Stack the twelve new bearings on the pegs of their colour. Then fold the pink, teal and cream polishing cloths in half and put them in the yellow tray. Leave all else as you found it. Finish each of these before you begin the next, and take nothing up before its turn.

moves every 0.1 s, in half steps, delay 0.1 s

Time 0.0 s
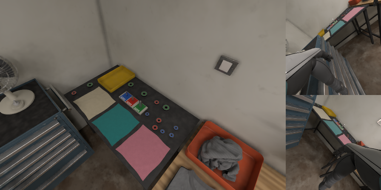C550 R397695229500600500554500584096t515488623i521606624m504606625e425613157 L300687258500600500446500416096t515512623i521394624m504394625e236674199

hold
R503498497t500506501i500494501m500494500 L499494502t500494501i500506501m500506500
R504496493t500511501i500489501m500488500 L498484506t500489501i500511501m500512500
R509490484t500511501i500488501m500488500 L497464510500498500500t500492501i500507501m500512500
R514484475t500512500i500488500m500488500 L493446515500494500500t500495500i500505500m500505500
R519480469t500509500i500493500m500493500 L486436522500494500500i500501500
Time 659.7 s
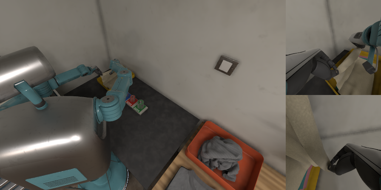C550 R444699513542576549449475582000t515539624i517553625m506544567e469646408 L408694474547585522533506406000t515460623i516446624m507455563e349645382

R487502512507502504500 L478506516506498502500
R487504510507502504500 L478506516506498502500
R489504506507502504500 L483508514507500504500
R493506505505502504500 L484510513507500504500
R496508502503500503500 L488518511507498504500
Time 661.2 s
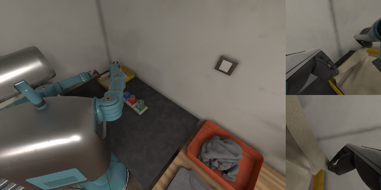C550 R441705516538573556453463580000t515539624i517553625m506544567e458653406 L400707481542583536534522409000t515460623i516446624m507455563e356652379

hold
hold
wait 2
R502502501 L500502500
R503504500498500499500 L503504500
R505506497497498497500 L507508495502502501500
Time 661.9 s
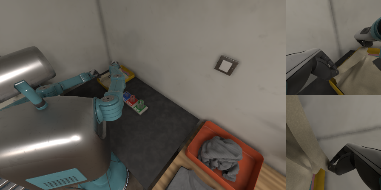C550 R441706515538573556453463580000t515539624i517553625m506544567e459653406 L400708481542583536534523409000t515460623i516446624m507455563e356653379

R507508495495498496500 L511512494
R511510494493498496500 L512514492502502501500
R509510492491496495500 L513514490
R511510494491496495500 L515514489
R511510494493496496500 L515512489501502498500
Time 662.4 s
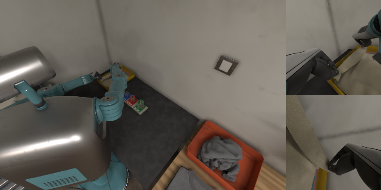C550 R443708513540575552449470581000t515539624i517553625m506544567e462653406 L403711478541583536532524408000t515460623i516446624m507455563e358655377

R512508492493498496500 L515510489
R513510490491498495500 L513508488497500500500
R513510490491496495500 L517508486494500498500
R515508492493496496500 L516508487493502496500
R513506490493498496500 L518506489491502498500
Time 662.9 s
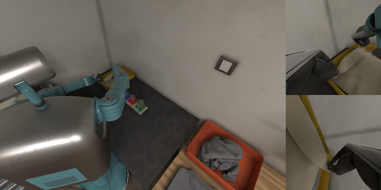C550 R447711511541577548446478581000t515539624i517553625m506544567e465652406 L407713475543584534532522408000t515460623i516446624m507455563e358656377

R513506490491498498500 L516502487491502498500
R513506490493498499500 L516500487493502496500
R513504490494496498500 L515502486493502496500
R513504490494496498500 L516500487493502499500
R513504490494496498500e520488501 L516500487493502499500
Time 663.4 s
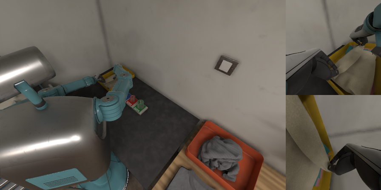C550 R450712508542579544444485581000t515539624i517553625m506544567e471651406 L411714471545585527530514406000t515460623i516446624m507455563e358656377

R513502490494498498500 L517500486494500498500
R513502490494498498500 L515500486494500498500
R512502489496496499500 L515500486494502498500
R512502489497496497500 L516500487496502499500
R513502490497498497500 L516500487496500499500e500492503
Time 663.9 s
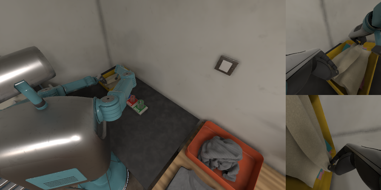C550 R454713506542580542441489580000t515538624i517553625m506544567e476649406 L415714468547585522530508405000t515460623i516446624m507455563e358656377

R509500492496498499500 L515500489496500499500e500492503
R507500495 L509500492496500499500e500496500
R505500497 L505500494
hold
L500500500
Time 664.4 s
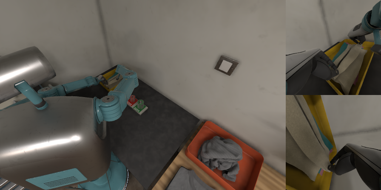C550 R456713504542581541440491580000t515538624i517553625m506544567e479648406 L418714465548586520530506405000t515460623i516446624m507455563e358655377

hold
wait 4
R501500498498498499500 L503500497
R504500495 L505500494498502499500
R507500492498498499500 L507500492
R508500491 L509500492498500499500
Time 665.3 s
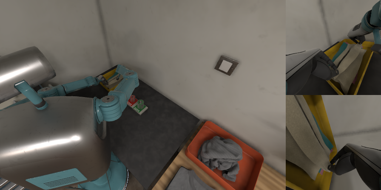C550 R456713503542581541439492579000t515538624i517553625m506544567e480648405 L419714464548586519529505404000t515460623i516446624m507455563e358655377

R508500491497498500500 L512500489496500499500
R511502491496498499500 L512500489
R511502491 L511500491497502500500
R509502492497498497500 L512500489497502500500
R508504494 L512500489
